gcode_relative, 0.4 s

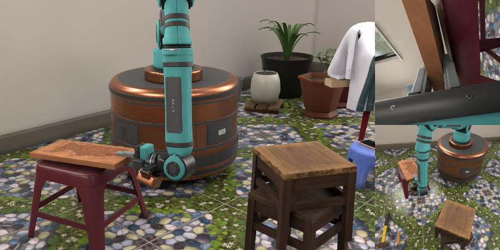R 663 -162 297, -43 -90 -4, 5 2 -100, 18. Camera 2114 73 872, -95 -1 -30, 0 100 -1

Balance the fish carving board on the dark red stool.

G91 G1 X-0.3 Y-0.1 Z-11.6 A-0.1 B0.8 C-0.1 S0.4
